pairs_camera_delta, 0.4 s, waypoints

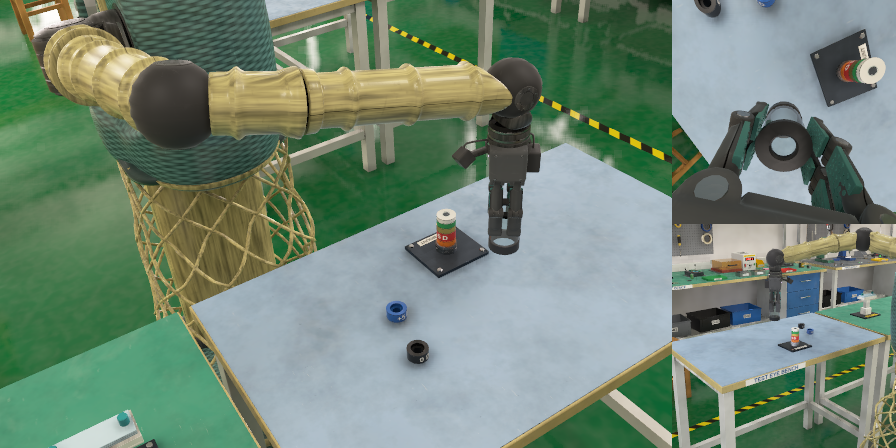R 279 -14 1151, 10 81 59, 17 -59 79, 48. Base. Camera 852, -9 -80 -59

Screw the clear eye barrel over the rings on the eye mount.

position x=-48 y=-82 z=+100 rotation rx=-1.4 ry=-15.2 rz=-10.4 grip=-6 | base forward=+0 left=+0 turn_left=+0.0
